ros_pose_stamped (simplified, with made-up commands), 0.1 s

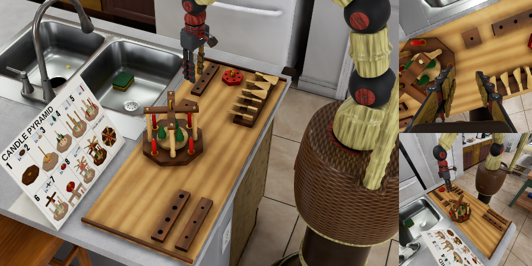R 608 -123 228, 0 1 -100, -38 -92 -1, 38. Base. Camera 94 1247 1385, 24 -67 -70, -94 -34 0
pose: {position: {x: 0.6076, y: -0.1235, z: 0.2281}, orientation: {x: -0.981, y: 0.194, z: -0.001, w: 0.006}}
gripper: {position: 0.0382}
base: {forward: 0.0000, left: 0.0000, turn_left: 0.000}

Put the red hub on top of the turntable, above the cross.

pose: {position: {x: 0.5967, y: -0.1742, z: 0.2176}, orientation: {x: -0.981, y: 0.194, z: -0.001, w: 0.001}}
